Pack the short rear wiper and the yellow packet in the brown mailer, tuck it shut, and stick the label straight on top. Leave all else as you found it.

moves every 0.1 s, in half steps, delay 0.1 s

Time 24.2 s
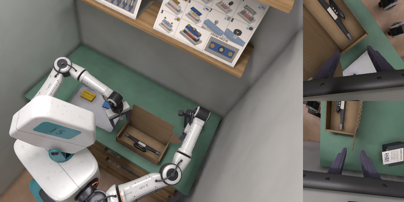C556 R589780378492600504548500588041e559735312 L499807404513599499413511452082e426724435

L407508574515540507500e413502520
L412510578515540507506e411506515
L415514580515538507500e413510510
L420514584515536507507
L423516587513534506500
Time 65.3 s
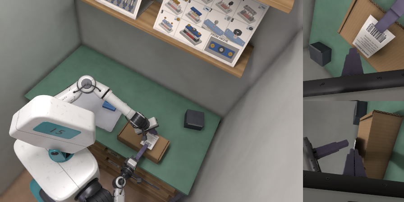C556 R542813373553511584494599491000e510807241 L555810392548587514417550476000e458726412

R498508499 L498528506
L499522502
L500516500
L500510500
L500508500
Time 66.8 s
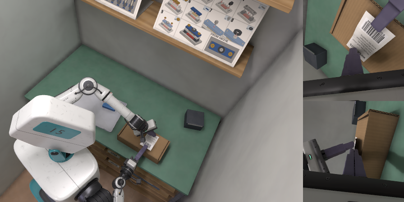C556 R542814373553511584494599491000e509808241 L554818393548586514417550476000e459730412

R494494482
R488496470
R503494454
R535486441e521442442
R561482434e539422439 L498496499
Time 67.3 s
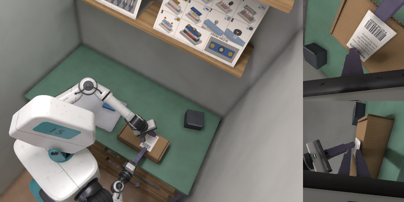C556 R542813364553511584494599491014e510799231 L554818393548586514417550476000e459730412

R579478433e541414443 L497484495
R579476440e530420453 L489478481
R566478450e515436466 L479482460
R550484463e502458478 L475496454
R533492475e496478486 L482510465
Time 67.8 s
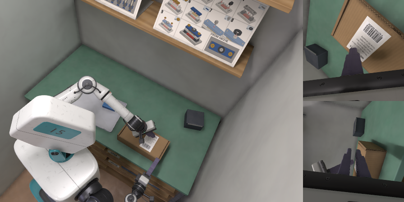C556 R561807349552511585494599491014e517779219 L551814387548586514417550476000e458726411

R518496487e495492493 L488520480
Re497498497 L493522492
L498516499
L500508500
hold
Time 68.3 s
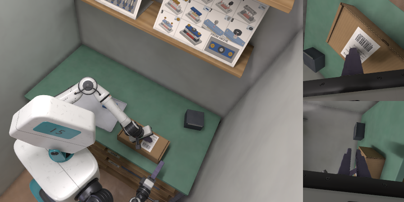C556 R564806346553511584494599491014e516778218 L549818383548586514417550476000e459727410

hold
L500496497
L498484493
L491478482e497478495
R500500500 L481484469e499474489
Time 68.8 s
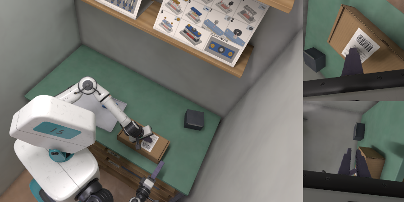C556 R564806346553511584494599491014e516778218 L548815381548587514417550476000e459724410

L480496464
L484512469
L489518481
L497520495
L498516499
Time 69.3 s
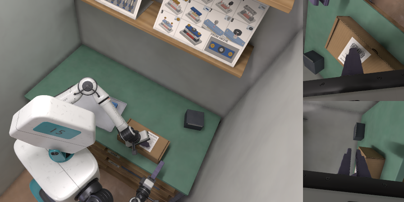C556 R564806346553511584494599491014e516778218 L544818375548587514417550476000e461724407

hold
hold
R504500498500500500504 L501494498
R508500496500500500517 L500482500
R515500491 L497460503
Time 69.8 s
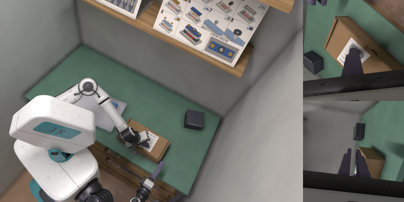C556 R565806346553511584494599491014e516778218 L544816375548587514417550476000e460723408

R520500488500500500532 L491440508500500500524
R524500486e491498495 L476426530
R525500484500500500522e490500497 L460422550500500500540
R523500488e485504496 L451422561500500500540
R523500488500500500508e488504498 L447428563499500502540
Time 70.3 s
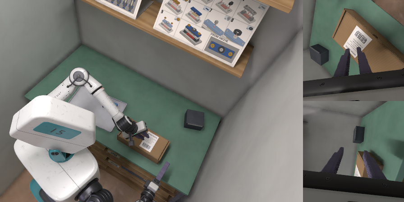C556 R571806342553511584494599491059e513778217 L536797385549586514417551476040e447711416

R520500488e490504500 L453438555499500502524
R515502491500500500503e491504498 L464452545502500501509
R511500493e494504501 L475468531502500501500
R508498496e496504499 L485482519
Re497502500 L494490511
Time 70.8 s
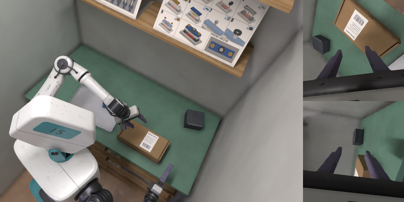C556 R575806340553511584494599491070e511779217 L527785395548586514417550477070e433707423

hold
hold
hold
hold
hold
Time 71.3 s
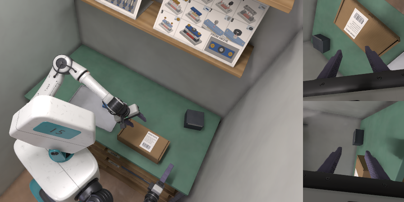C556 R575806340553511584494599491070e511779217 L527785395548587514417550477070e432706423

hold
hold
hold
hold
hold
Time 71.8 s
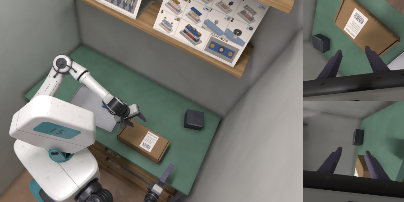C556 R575806340553511584494599491070e511779217 L527785395548587514417550477070e432706423

done
